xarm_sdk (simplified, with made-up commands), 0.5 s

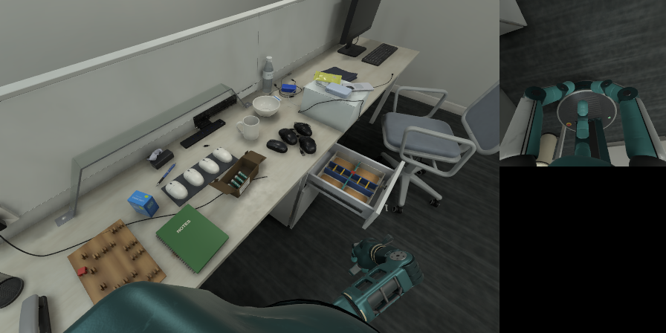R 512 -87 663, 0 0 -100, -69 -72 0, 31, tips 0 -24 153, 21 12 153, -21 12 153. Base. Head 41 49. Camera 86 51 1471, 49 43 -76, 66 -75 0
arm.set_servo_cartesian([512.4, -87.3, 663.2, 179.9, -0.1, -43.7])
arm.set_gripper_position(180)
arm.move_thumb(0.0, -24.0, 152.8)
arm.move_index(20.8, 12.0, 152.9)
arm.move_middle(-20.6, 11.9, 153.1)
base.move(0.0, 0.0, 0.0)
head.move(41.1, 49.2)

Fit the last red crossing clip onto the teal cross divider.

arm.set_servo_cartesian([513.1, -86.6, 662.1, 179.9, -0.1, -43.7])
arm.set_gripper_position(178)
arm.move_index(21.1, 12.5, 153.2)
arm.move_middle(-20.6, 12.3, 153.2)
base.move(-17.9, 0.0, -0.3)
